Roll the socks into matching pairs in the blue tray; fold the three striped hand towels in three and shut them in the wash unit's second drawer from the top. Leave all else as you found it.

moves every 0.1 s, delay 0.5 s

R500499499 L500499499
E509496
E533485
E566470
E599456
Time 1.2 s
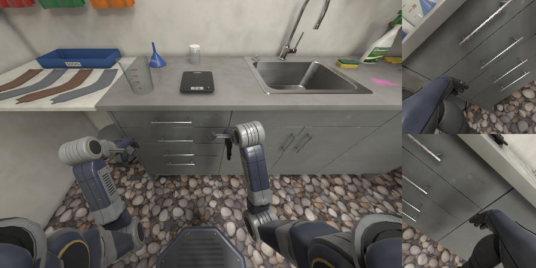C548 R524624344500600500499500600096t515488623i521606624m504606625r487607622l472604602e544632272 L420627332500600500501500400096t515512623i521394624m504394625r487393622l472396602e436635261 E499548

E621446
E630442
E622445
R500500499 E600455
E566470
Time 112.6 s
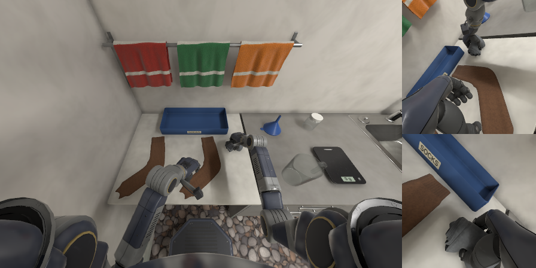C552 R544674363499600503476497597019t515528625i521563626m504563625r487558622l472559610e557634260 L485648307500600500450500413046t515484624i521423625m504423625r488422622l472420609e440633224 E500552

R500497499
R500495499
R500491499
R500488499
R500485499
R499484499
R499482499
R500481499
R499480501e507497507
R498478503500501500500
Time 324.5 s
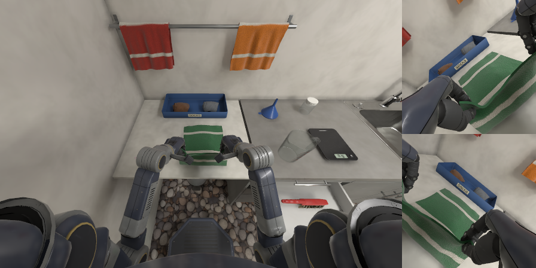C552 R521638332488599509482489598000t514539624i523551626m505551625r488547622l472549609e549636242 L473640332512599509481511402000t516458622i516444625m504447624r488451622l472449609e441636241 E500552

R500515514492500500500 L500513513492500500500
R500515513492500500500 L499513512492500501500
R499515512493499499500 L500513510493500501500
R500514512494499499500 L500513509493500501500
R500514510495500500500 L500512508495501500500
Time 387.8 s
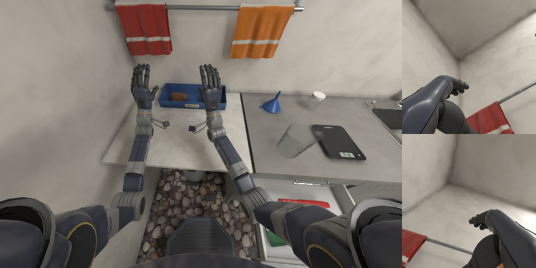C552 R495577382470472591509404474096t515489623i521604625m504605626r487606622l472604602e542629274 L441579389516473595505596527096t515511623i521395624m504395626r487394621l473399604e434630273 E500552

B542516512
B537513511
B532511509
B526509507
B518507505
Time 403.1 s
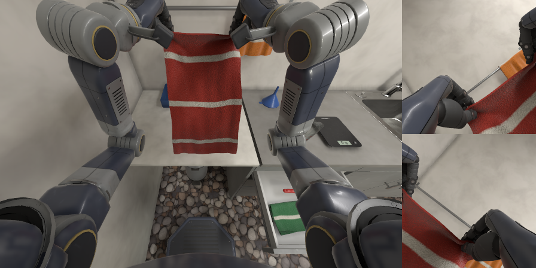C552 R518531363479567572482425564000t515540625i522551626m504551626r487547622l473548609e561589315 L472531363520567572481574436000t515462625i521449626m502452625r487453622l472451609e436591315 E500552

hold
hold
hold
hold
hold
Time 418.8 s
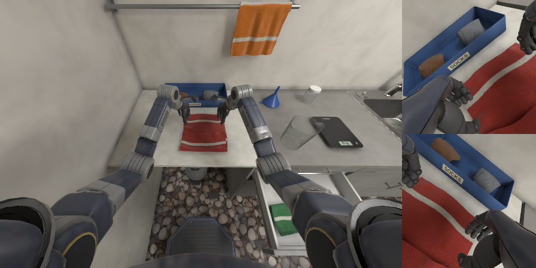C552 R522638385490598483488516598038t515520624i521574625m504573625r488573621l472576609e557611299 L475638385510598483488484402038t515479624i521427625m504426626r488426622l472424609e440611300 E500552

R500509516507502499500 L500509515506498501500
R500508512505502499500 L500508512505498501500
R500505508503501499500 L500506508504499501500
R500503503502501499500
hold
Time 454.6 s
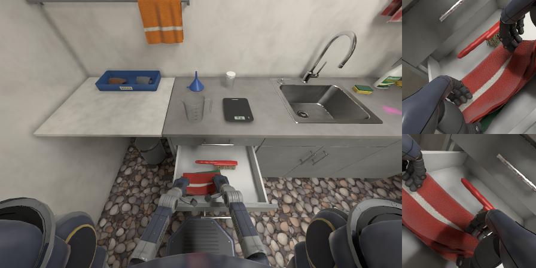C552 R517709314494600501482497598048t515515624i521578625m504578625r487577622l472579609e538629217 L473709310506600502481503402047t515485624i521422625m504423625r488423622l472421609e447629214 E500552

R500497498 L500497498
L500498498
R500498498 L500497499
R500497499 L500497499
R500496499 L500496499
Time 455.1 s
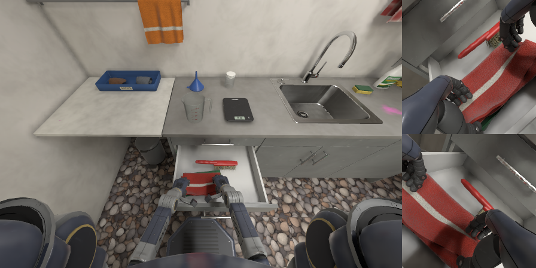C552 R517708313494600502482497598046t515516625i521577626m504578625r487578622l472580609e538629216 L473708309506600502481503402046t515484624i521423625m504422625r488422622l473420609e447628213 E500552

R500496500 L500496500
R500495501 L500495501
R500493501 L501494501
R500493500 L501493500
R500496500 L500495500
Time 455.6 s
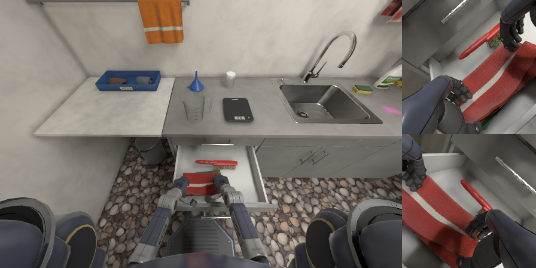C552 R517706313494600502482497598046t515516625i521577626m504578625r487578622l472580609e537629215 L473707309506600502481503402046t515484624i521423625m504422625r488422622l473420609e447628212 E500552

R500498500
hold
hold
R500497500 L500497500
R500493500 L500493500
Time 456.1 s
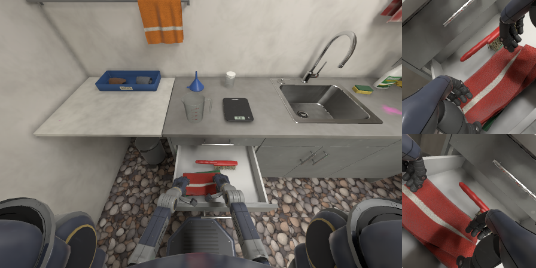C552 R517703313494600501482497598046t515516625i521577626m504578625r487578622l472580609e537628214 L473703309506600502481503402046t515484624i521423625m504422625r488422622l473420609e447627211 E500552

R500489500501500500500 L500488501
R500485501 L500485502501500500500
R500482503 L500482504
R500479504501500500500 L500480506501500500500
R500478505502500500500 L500478508502500500500
R500477506502500500500 L500476510502500499500
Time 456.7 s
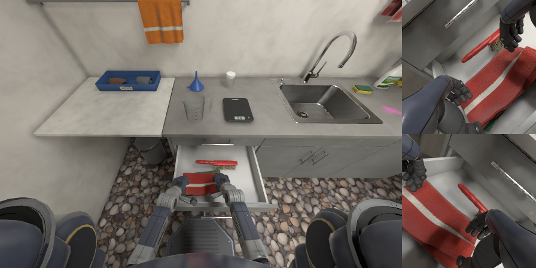C552 R517701313494600502482497598046t515516625i521577626m504578625r487578622l472580609e537628213 L473701309506600502481503402046t515484624i521423625m504422625r488422622l473420609e447627211 E500552

R501475509503500501500e498500502 L499475513503500499500
R502473512503500501500 L499474516503500499500
R501474514503500500500 L499475518503500500500
R501477513503500500500 L499476518502500500500
R501481511 L499481515502500499500
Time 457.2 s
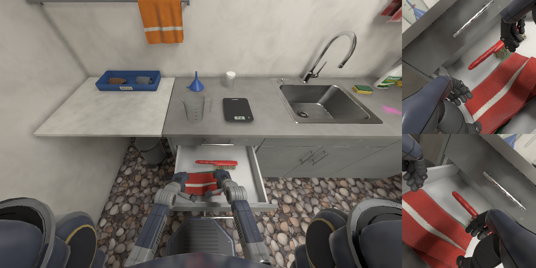C552 R517692315494600504482495598046t515516625i521577626m504578625r487578622l472580609e536627212 L473692312506600504481505402046t515484624i521423625m504422625r488422622l473420609e447627210 E500552

R501486508501500501500 L500486511
R501492504 L500492505
hold
hold
hold
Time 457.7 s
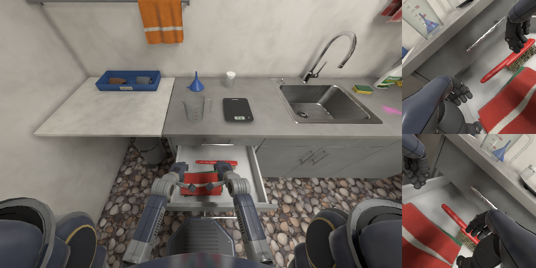C552 R518678322493599509482490598046t515516625i521577626m504578625r487578622l472580609e537629215 L472678321507599509481510402046t515484624i521423625m504422625r488422622l473420609e446630215 E500552

hold
R500505497499501500500t500505500i500495500m500496500r500496500l500496500
R500511495498501500500t500512500i500487500m500488500r500488500l500488500
R500516493497502499500t500512500i500487500m500488500r500488500l500488500
R500520492497503499500t500512500i500487500m500488500r500488500l500488500
R500522491496504500500t500504500i500493500m500495500r500495500l500495500
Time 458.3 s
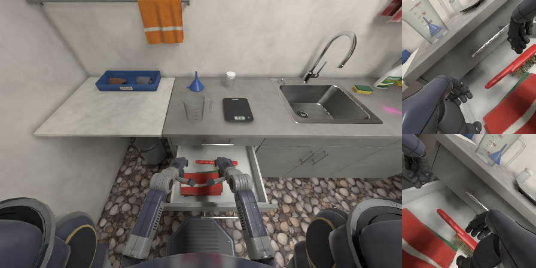C552 R518675324493599510482489598046t515516625i521577626m504578625r487578622l472580609e538630217 L472675324508599510481511402046t515484624i521423625m504422625r488422622l473420609e446631218 E500552

R500522492496504500500t500504500m500495500r500495500l500495500
R500522493496503499500t500501499i500498499m500499500
R500522493496503499500t500508497i500496498m500498499
R501520494496504499500t500503500i500500499m500498500
R500518496496503500500t500505499i500498500m500498500
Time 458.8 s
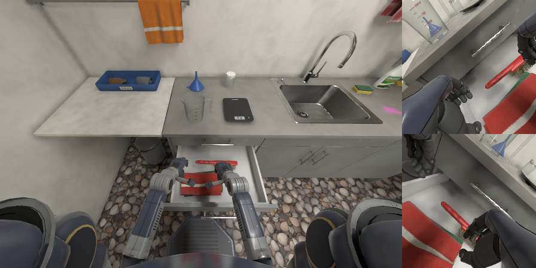C552 R518684321494600504487495599016t515530625i521561626m504563625r487563622l472564609e536629216 L472675324508599510481511402046t515484624i521423625m504422625r488422622l473420609e446631218 E500552

R500517497t501511497i500494499m500497499
R500517497t502519493i500490497m500495498
R500516496t499495502i500504501m500501501
R500515497
R500513497m500503501
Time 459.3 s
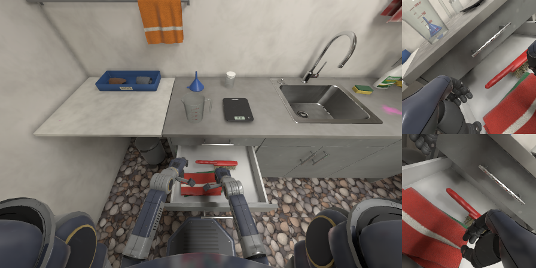C552 R518695317495600497492502600008t515535624i521558624m504560625r487560622l472562609e536629217 L472675324508599510481511402046t515484624i521423625m504422625r488422622l473420609e446631218 E500552

R500511497t500496501
R500510498
R501508498
R500506497
R500504496
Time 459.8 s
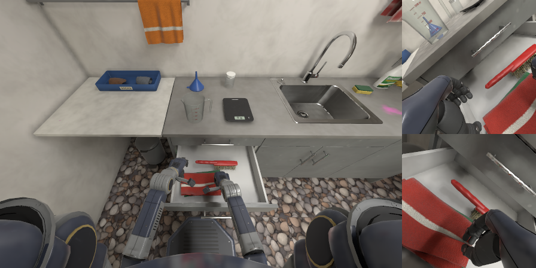C552 R518704316495600496493503600007t515536624i521559625m504559626r487560622l472562609e536630218 L472675324508599510481511402046t515484624i521423625m504422625r488422622l473420609e446631218 E500552

R500502494
R500500492
R500500490
R500500489
R500500490
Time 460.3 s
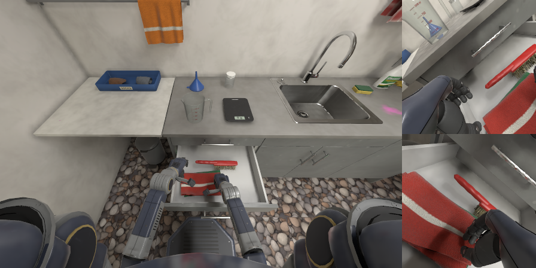C552 R518709315495600496493503600010t515534624i521559625m504559625r487560622l472562609e536630219 L472675324508599510481511402046t515484624i521423625m504422625r488422622l473420609e446631218 E500552

R500500492
R500499494
R500496496
R500491498
R500487498e493496495
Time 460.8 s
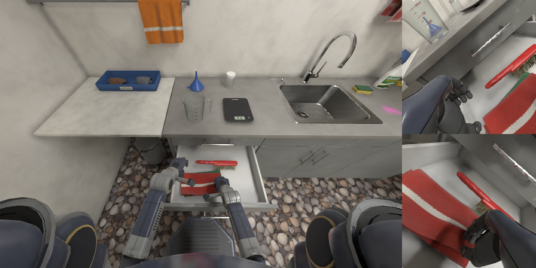C552 R518709310495600496493503600010t515534624i521559625m504559625r487560622l472562609e535628215 L472675324508599510481511402046t515484624i521423625m504422625r488422622l473420609e446631218 E500552

R500483499e493495494
R500481500501501500500e497496493
R500479503503500500500e499497494
R501478506504500500500e499498496
R501474511504500500500
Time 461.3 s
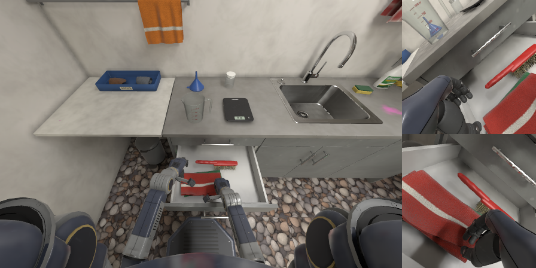C552 R518706308495600497493503600010t515534624i521559625m504559625r487560622l472562609e534627212 L472675324508599510481511402046t515484624i521423625m504422625r488422622l473420609e446631218 E500552

R501472514504500500500
R501472515503500500500
R501474515503500500500
R501478513
R500484509502500501500
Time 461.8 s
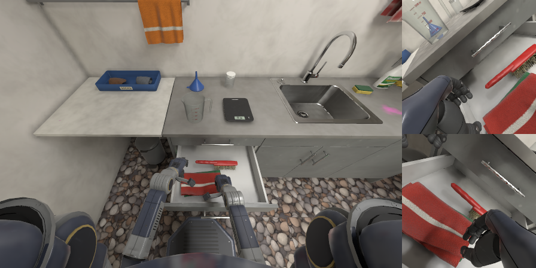C552 R518694311495600502493498600010t515534624i521559625m504559625r487560622l472562609e532625209 L472675324508599510481511402046t515484624i521423625m504422625r488422622l473420609e446631218 E500552

R500491504
hold
hold
hold
R500506499499500500500
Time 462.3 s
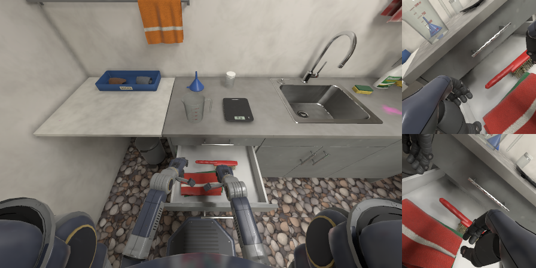C552 R519681319495600506493493600010t515534624i521559625m504559625r487560622l472562609e533627212 L472675324508599510481511402046t515484624i521423625m504422625r488422622l473420609e446631218 E500552

R500512499498500499500
R500518499497500499500
R499521498497500500500
R499523498496500500500
R499524498496500500500
R499523498496500500500
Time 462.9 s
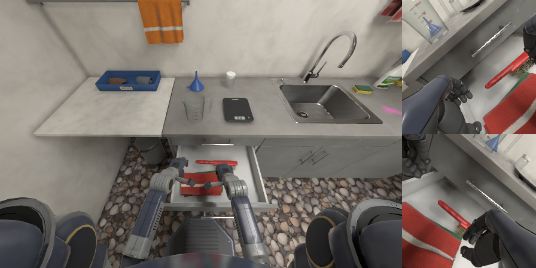C552 R518682319494600506493494600010t515534624i521559625m504559625r487560622l472562609e534627213 L472675324508599510481511402046t515484624i521423625m504422625r488422622l473420609e446631218 E500552

R500522497497500500500
R501520498
R500519498
R500517498
R500515498
